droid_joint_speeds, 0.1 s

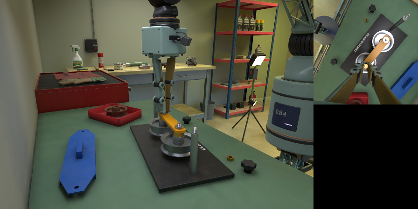R joints 0 39 102 0 38 70, 802 -3 123, 0 0 -100, 94 34 0, 15. Torso joints 160. Camera 1119 573 314, -43 -86 -28, -89 45 0

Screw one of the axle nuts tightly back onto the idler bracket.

[0.00, 0.00, 0.00, 0.00, 0.00, 0.00, 1.00, 0.000]
